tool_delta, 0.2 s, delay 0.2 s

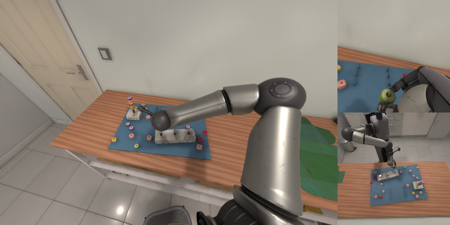R -45 428 380, -40 86 31, 61 -1 79, 9, tips 15 25 104, 14 54 105, 5 38 53, -8 36 47. Base. Camera 636, 0 71 70, 100 0 0

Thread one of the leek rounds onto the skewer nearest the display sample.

R449500586500499500491t499514495i502487496m500500500r500500500 B500500500
